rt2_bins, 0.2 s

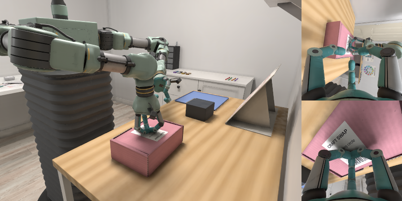R 514 4 72, 0 10 -99, -93 -37 -4, 0, tips 0 -8 131, 7 0 131, -4 2 132. L 470 166 155, 60 -73 -33, 50 2 87, 34, tips 0 25 133, 22 -13 132, -21 -12 133. Base. Camera 862 -453 396, -56 76 -33, 80 60 1

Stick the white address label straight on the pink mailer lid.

0 118 127 128 128 128 128 255 128 121 134 135 133 137 122 133 137 128 128 128 128 128 128 194 128 128 128 128 128 128 128 128 128 128 128 128
